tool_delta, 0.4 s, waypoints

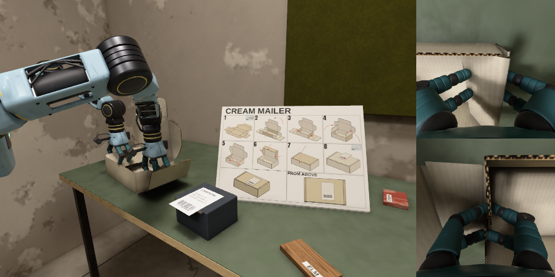R -193 339 779, 0 100 0, -69 0 72, 0, tips 19 0 128, 19 13 128, -19 7 106, -19 -7 106. L -367 335 926, 0 100 0, -69 0 72, 40, tips 19 28 112, 19 -28 112, -19 -28 112, -19 28 112. Base. Camera 374, -1 26 97, 100 4 0

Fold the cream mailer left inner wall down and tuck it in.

R500500502500500500500t500517489i500482491m500491493r500509493 L500509517500500500492t500496498i500506498m500506498r500494498 B500500500
